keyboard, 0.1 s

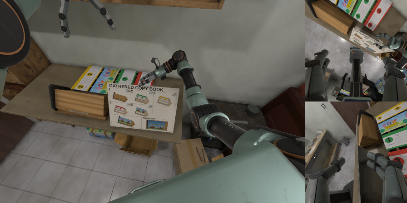R -57 489 510, -85 50 -19, 9 49 86, 52, tips 0 -35 145, 12 34 147, -12 34 147. L -213 181 452, 0 100 0, 95 0 31, 126, tips 0 75 145, 12 -74 147, -12 -74 147. Base. Camera 771, 0 79 61, 100 0 0

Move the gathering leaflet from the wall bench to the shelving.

R> f6 s3 x23 thumb 0 4 0 index 0 -4 0 middle 0 -4 0
